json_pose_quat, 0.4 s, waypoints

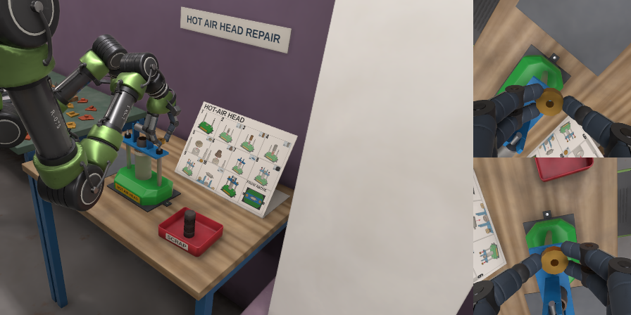R 512 -91 238, 0 0 -100, -100 8 0, 18, tips 0 -18 144, 12 17 146, -12 18 146. L 523 111 243, 0 0 -100, 83 56 0, 19, tips 0 18 145, 12 -18 146, -12 -19 146. Base. Camera -155 -822 706, 73 50 -46, 60 -79 10
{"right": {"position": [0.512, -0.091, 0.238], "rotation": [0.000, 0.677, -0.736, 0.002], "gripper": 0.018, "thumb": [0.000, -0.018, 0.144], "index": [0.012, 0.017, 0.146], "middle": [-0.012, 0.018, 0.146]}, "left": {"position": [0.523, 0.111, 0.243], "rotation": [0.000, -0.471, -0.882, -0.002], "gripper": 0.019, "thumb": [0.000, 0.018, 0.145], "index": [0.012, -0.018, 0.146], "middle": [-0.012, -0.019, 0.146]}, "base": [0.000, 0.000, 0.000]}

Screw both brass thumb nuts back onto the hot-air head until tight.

{"right": {"position": [0.525, -0.069, 0.236], "rotation": [-0.001, 0.750, -0.661, -0.001], "gripper": 0.004, "thumb": [0.000, -0.009, 0.141], "index": [0.012, 0.010, 0.144], "middle": [-0.012, 0.011, 0.144]}, "left": {"position": [0.525, 0.087, 0.230], "rotation": [0.001, -0.456, -0.890, 0.000], "gripper": 0.004, "thumb": [0.000, 0.008, 0.142], "index": [0.012, -0.010, 0.144], "middle": [-0.012, -0.009, 0.143]}}
